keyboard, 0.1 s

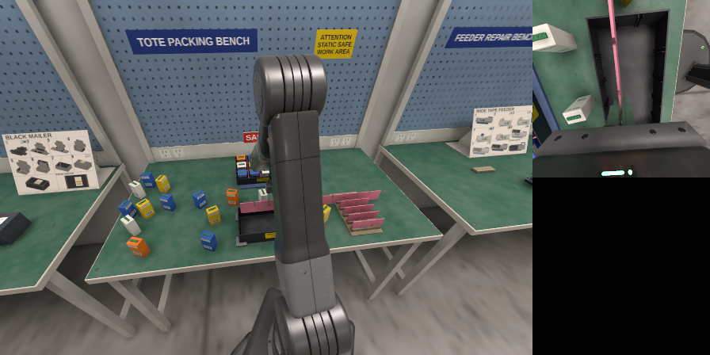R 44 611 574, 0 100 0, 13 0 -99, 2. Base. Camera 727, 0 63 77, 100 0 0

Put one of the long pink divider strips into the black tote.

> a2 f4 x2
